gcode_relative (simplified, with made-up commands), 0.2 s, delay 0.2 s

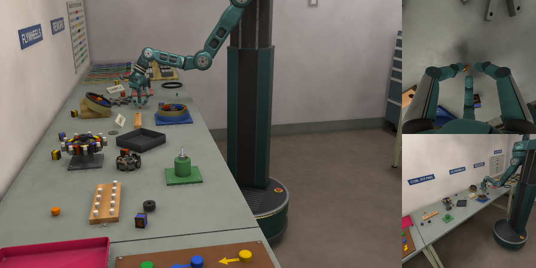R 282 -462 813, -13 -8 -99, -88 47 8, 23, tips 0 -20 153, 17 10 153, -17 10 152. Base. Camera 1907 550 1321, -87 -36 -34, -38 93 -2

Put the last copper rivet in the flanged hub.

G91 G1 X2.7 Y2.0 Z1.0 A-4.2 B6.9 C-0.3 S22.9
